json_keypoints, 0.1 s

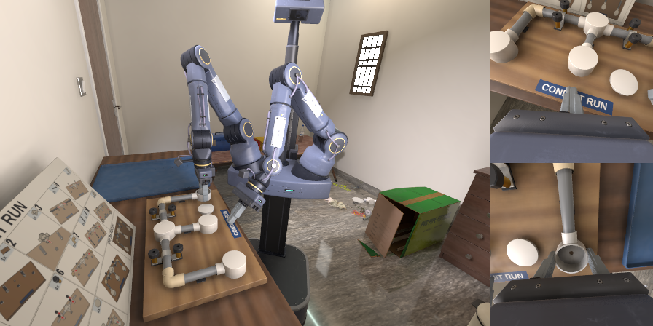R 311 -275 38, 0 1 -100, -82 -57 0, 59. L 442 -123 35, 51 -47 -72, -67 -74 1, 0. Base. Camera 1032 41 478, -91 -19 -36, -22 97 4
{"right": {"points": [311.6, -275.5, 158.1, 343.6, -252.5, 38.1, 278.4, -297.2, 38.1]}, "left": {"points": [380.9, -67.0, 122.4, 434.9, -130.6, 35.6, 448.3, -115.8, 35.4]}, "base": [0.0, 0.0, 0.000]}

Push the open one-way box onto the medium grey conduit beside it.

{"right": {"points": [311.9, -275.4, 157.6, 340.0, -255.2, 37.6, 282.7, -294.4, 37.7]}, "left": {"points": [379.3, -63.0, 106.3, 430.4, -122.0, 14.7, 443.8, -107.1, 14.7]}, "base": [-0.2, 0.2, 0.000]}
